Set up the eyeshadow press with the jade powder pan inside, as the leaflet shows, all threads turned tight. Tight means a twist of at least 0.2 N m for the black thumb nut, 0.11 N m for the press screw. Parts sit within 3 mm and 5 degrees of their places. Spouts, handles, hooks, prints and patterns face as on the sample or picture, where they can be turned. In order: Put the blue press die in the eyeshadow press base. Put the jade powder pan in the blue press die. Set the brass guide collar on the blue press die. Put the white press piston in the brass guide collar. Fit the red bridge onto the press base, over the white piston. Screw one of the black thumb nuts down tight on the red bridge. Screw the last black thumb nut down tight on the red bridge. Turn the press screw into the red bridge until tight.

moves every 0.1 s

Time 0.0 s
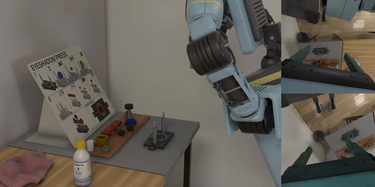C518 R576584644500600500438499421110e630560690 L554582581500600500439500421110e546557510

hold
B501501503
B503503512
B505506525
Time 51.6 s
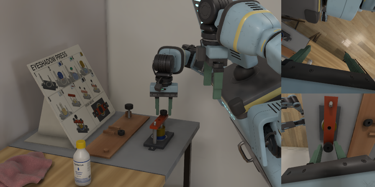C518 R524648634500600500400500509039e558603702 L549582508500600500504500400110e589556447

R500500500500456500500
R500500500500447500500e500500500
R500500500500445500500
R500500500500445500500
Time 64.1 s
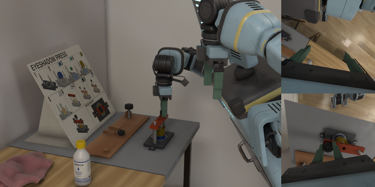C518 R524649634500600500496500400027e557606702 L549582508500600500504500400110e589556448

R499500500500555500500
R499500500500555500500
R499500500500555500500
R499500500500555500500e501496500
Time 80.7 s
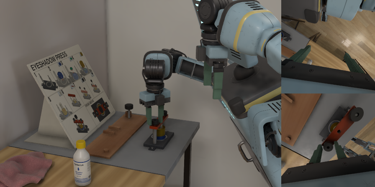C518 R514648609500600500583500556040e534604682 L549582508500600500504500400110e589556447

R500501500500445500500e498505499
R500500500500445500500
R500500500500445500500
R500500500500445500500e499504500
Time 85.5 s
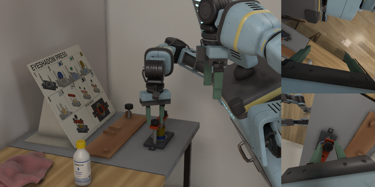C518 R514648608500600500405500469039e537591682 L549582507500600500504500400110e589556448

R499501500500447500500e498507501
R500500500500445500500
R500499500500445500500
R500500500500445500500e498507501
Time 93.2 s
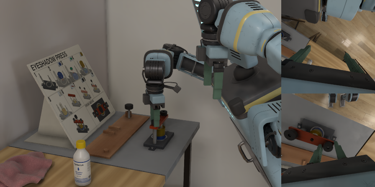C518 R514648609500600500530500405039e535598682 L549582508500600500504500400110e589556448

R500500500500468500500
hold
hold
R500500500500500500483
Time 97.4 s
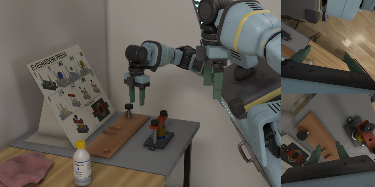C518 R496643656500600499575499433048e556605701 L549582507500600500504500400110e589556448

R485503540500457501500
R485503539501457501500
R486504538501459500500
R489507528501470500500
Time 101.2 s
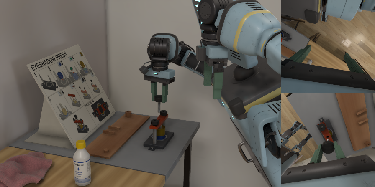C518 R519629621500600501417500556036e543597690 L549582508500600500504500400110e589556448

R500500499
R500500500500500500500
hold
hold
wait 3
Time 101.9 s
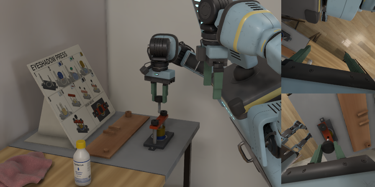C518 R519629621500600500417500555036e543597690 L549582508500600500504500400110e589556448

R500511501
R500520501
R500519501
R500513500
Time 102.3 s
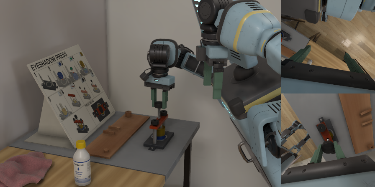C518 R519636621500600500417500555036e544600691 L549582508500600500504500400110e589556448

R500510500
R500509500
hold
hold
hold
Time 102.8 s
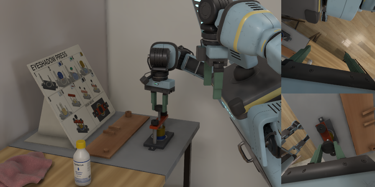C518 R519639621500600500417500555036e544602692 L549582507500600500504500400110e589556448

R500501500500523500500e502496501
R500501500500545500500
R500501500500553500500
R500501500500554500500e502493499
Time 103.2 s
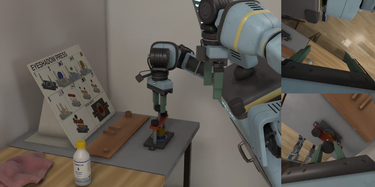C518 R519639621500600500457500590036e544601692 L549582507500600500504500400110e589556448

R500501500500554500500
R500501500500554500500
R500501499500553500500e502492499
R500501499500553500500
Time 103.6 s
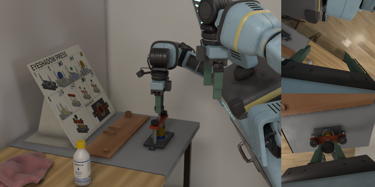C518 R519639621500600500536500593036e545597692 L549582508500600500504500400110e589556448

R500501499500554500500
R500501500500554500500e502494499
R500501500500553500500
R500501500500554500500
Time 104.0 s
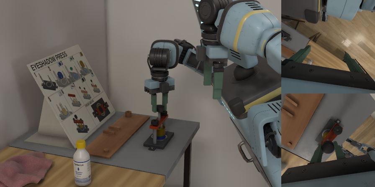C518 R519639621500600500593500538036e546595692 L549582507500600500504500400110e589556448

R500501499500554500500e502493499
R500501499500554500500
R500501500500554500500
R499501500500554500500e503492499
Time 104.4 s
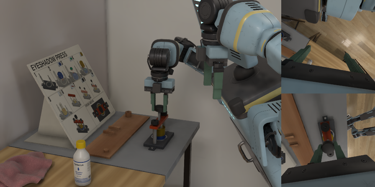C518 R519639621500600500591500458036e547593692 L549582508500600500504500400110e589556448

R499501500500553500500
R499501500500553500500
R499501500500554500500e502493498
R500501500500554500500
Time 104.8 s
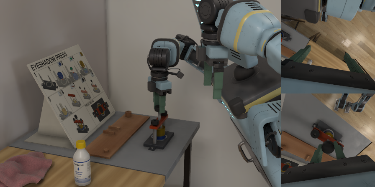C518 R519639621500600500532500405036e549589692 L549582508500600500504500400110e589556448

R500501500500554500500
R500501500500554500500e503492498
R500501500500554500500
R500501500500554500500e499501499
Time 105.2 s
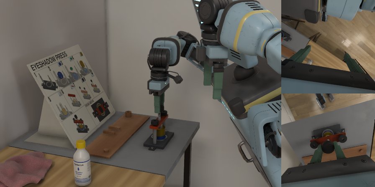C518 R519639621500600500453500412036e550586692 L549582508500600500504500400110e589556448

R500501501500554500500
R500501501500554500500
R500501500501553500500
R500501500501550500512e502492498
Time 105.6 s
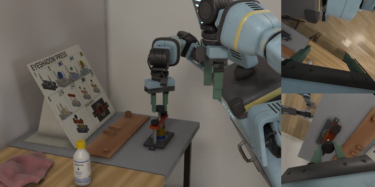C518 R519639621500600500403500474036e550586692 L549582507500600500504500400110e589556447

R500501501500531500500
R500501500500511500500
R500500500
R500500500500496500500
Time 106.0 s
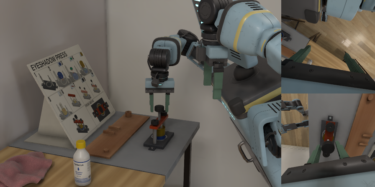C518 R519640621500600500400500502048e551585691 L549582508500600500504500400110e589556448

R500500500500476500500e495511501
R500500499500456500500
R500500500500447499500
R500500500500445500500
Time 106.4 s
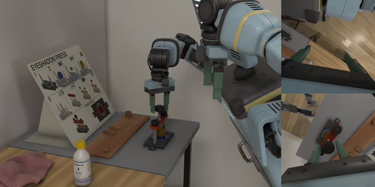C518 R519640621500600500414500449048e549589692 L549582508500600500504500400110e589556448

R500500500500445500500e498506501
R500500500500445500500
R500499500500445500500
R500500500500445500500e497505499
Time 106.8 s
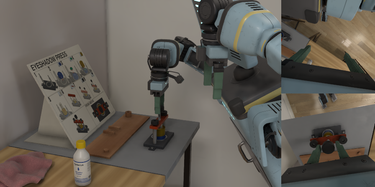C518 R519640621500600500480500402048e548593692 L549582507500600500504500400110e589556448

R500500499500445500500
R500500499500445499500e497504499
R500500500500446499500e499502500
R500500500500448500500
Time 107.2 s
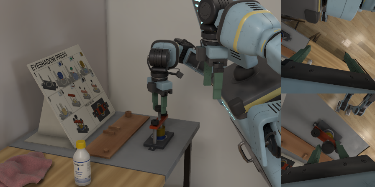C518 R519640621500600500559500419048e547594692 L549583507500600500504500400110e589556448

R500500500500447500500e499503501
R500500500500446500500
R499500500500446500500
R500501500500445500500e498506500
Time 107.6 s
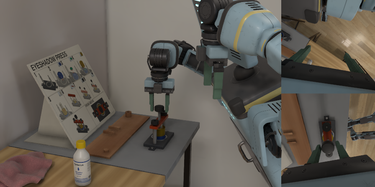C518 R519640621500600500599500487048e546597692 L549582508500600500504500400110e589556448

R500500500500445500500
R500500500500445500500
R500500500500445500500e498505500
R500500500500445500500
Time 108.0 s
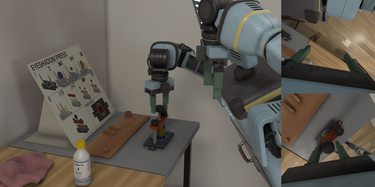C518 R519640621500600500576500565048e545599692 L549582508500600500504500400110e589556448

R500500500500446500500
R500501500500446500500e498505499
R500500500500445500500
R500499500500445500500e499503500
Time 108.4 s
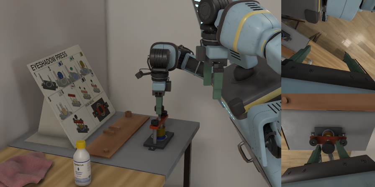C518 R519640621500600500504500600048e544602692 L549583507500600500504500400110e589556448

R500500500500445500500
R500500500500445500500
R500500500500445499500e497507499
R500500500500448499485
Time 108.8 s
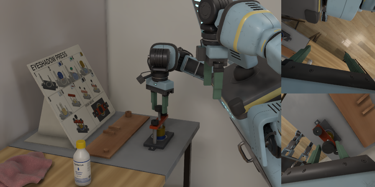C518 R519640621500600500428500570048e543604691 L549582508500600500504500400110e589556448

R500500500500466500500
hold
R500500500500498500500
hold
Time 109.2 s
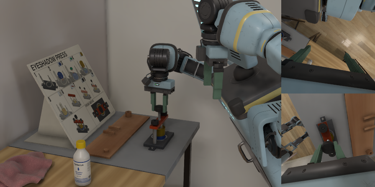C518 R519640621500600500411500545036e542606691 L549582508500600500504500400110e589556448

R500500500500500500495
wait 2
R500500500500523500500e503494502
R500501500500547500500
R500501500500554500500
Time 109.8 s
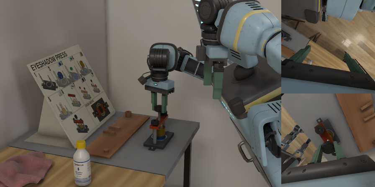C518 R519640621500600500431500573036e543604692 L549582508500600500504500400110e589556448

R500501500500554500500e503495502
R500501500500555500500
R500501500500555500500
R500501500500555500500e502493499
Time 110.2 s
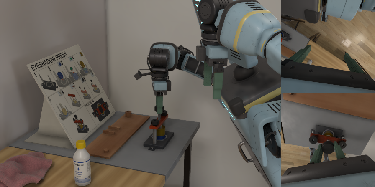C518 R519640621500600500507500600036e544602692 L549582507500600500504500400110e589556447

R500501500500555500500
R500501500500554500500
R500501499501554500500e502493501
R500501499501555500500
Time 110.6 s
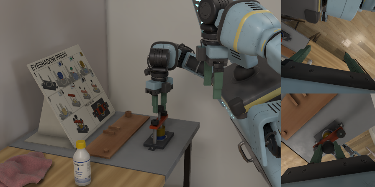C518 R519640621500600500578500562036e545599692 L549582508500600500504500400110e589556448

R500501499500555500500
R500501499500554500500e502493499
R500501499500554500500
R500501499500555500500
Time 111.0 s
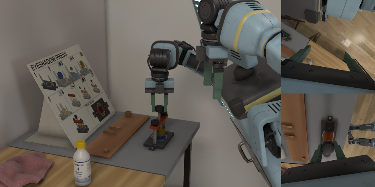C518 R519640621500600500599500484036e546596692 L549582508500600500504500400110e589556448

R500501499500555500500e502494500
R500501499500555500500
R500501499500555500500
R499501500500554500500e503493500
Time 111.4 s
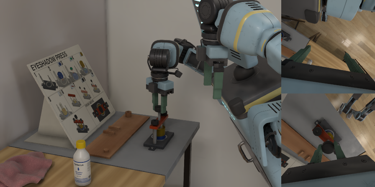C518 R519640621500600500554500416036e547594692 L549582508500600500504500400110e589556448

R499501500500554500500
R499501500500555500500
R499501500500555500500e503492499
R499501500500555500500
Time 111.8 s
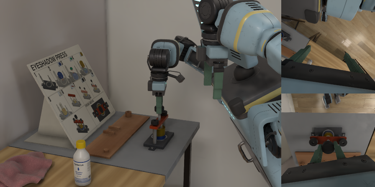C518 R519640621500600500475500403036e548591692 L549582508500600500504500400110e589556448

R499501500501555501500
R499501500501555500500
R500501500500554500500e503493499
R500501501500555500500
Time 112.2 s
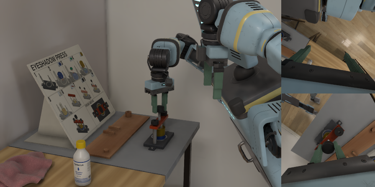C518 R519640621500600500412500453036e549588692 L549582508500600500504500400110e589556448

R500501501501551500512e503491498
R500501501501532500500
hold
hold
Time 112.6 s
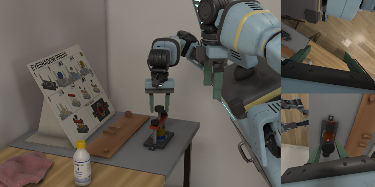C518 R519640621500600500400500500048e550586691 L549582508500600500504500400110e589556448

R500499499500496500500
R500500499500477500500
R499500500499456500500
R500500501499447500500e499507502
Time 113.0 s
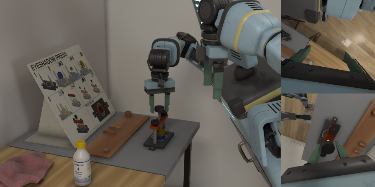C518 R519640621500600500406500466048e549588692 L549582507500600500504500400110e589556448

R500500501500446500500
R500500500500445500500
R500500499500445500500e497506500
R500500500500445500500
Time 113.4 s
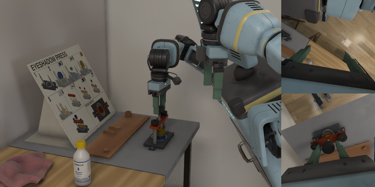C518 R519640621500600500461500408048e548591692 L549582507500600500504500400110e589556448

R500500500500445500500
R500500500500445500500e497505499
R500500500500446500500
R500500500500446500500
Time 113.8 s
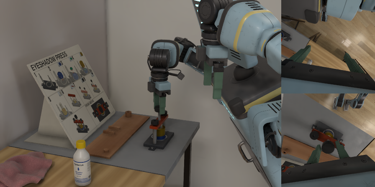C518 R519640621500600500542500409048e547594692 L549582508500600500504500400110e589556448

R500501500500445500500e498505500
R500500500500445500500
R500500500500445500500
R500500500500445500500e497506499
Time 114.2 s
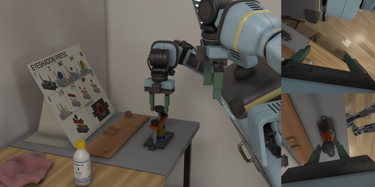C518 R519640621500600500595500470048e546597692 L549582507500600500504500400110e589556448

R500500500500445500500
R500500500500445500500e498505500
R500500500500445500500
R500500500500446500500e498505500
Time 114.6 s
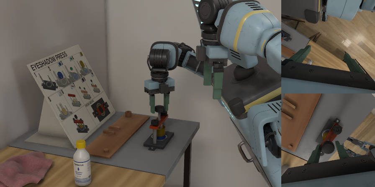C518 R519640621500600500586500550048e545599692 L549582508500600500504500400110e589556448

R500500500500445500500
R500500500500445500500e498504499
R500500500500446500500
R500500500500446500500
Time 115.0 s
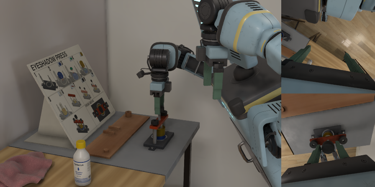C518 R519640621500600500521500598048e544601692 L549583507500600500504500400110e589556448

R500500500500445500500e497505498
R500500500500445500500
R500500500500445500500e499503500
R500501500500445500500
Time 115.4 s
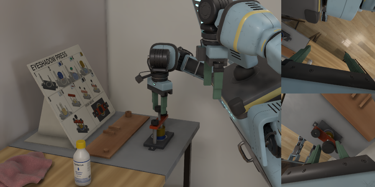C518 R519640621500600500442500581048e543604692 L549582508500600500504500400110e589556448

R500500500499449500500
R500500500500469500500
R500500500500489500500
hold
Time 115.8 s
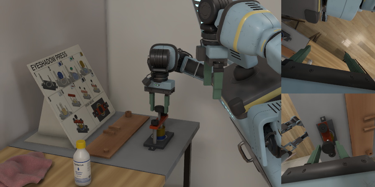C518 R519640621500600500410500544048e542606691 L549582508500600500504500400110e589556448

R500500500500500500485
hold
hold
R500500500500501500495
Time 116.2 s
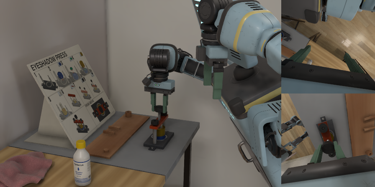C518 R519640621500600500410500544036e542606691 L549582508500600500504500400110e589556448

hold
hold
R500500500500523500500
R500500500500546500500e503494502
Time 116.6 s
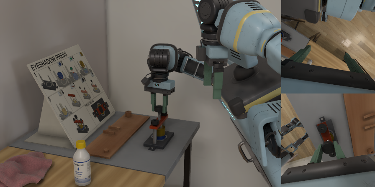C518 R519640621500600500417500556036e542605691 L549582508500600500504500400110e589556448

R500500500500554500500
R500500500500554500500e503494502
R500500500500555500500
R500500500500555500500e502494500
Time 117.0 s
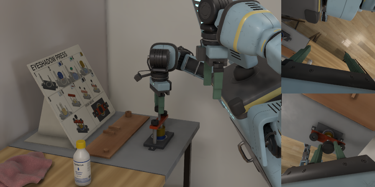C518 R519640621500600500485500599036e544603692 L549582508500600500504500400110e589556448

R500500500500554500500
R500500500500555500500e502494500
R500500500500555500500
R500500500500554500500e502493499
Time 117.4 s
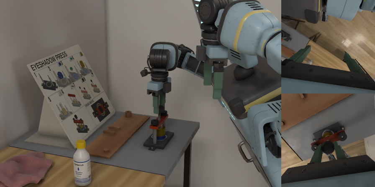C518 R519640621500600500563500577036e545600692 L549582508500600500504500400110e589556448

R500501499500555500500
R500501499500555500500e502494500
R500501499500555500500
R500501499500555500500e503493501
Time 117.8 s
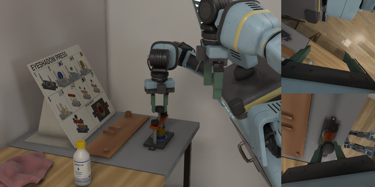C518 R519640621500600500600500505036e546598692 L549582508500600500504500400110e589556448

R500501499500555500500
R500501499500554500500
R500501500500554500500e502493498
R500501500500555500500
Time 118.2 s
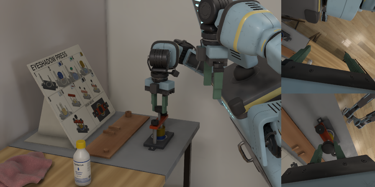C518 R519640621500600500572500430036e547595692 L549583508500600500504500400110e589556447

R500501500500555500500
R500501500500555500500e502494499
R499501500500555500500
R499501500500555500500
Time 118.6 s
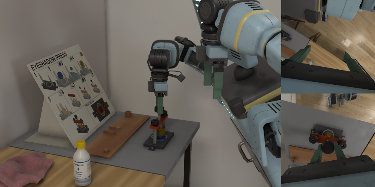C518 R519640621500600500496500400036e548592692 L549582507500600500504500400110e589556448

R500501500500555500500e503492499
R500501500501555500500
R500501500501554500500
R500501500500554500500e503493499
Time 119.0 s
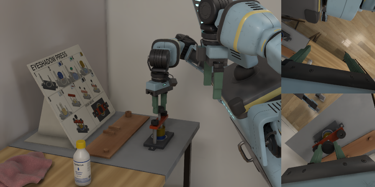C518 R519640621500600500424500436036e549589692 L549582508500600500504500400110e589556447

R500501500500555500500
R500501501500551500512
R500501501500532500500
hold
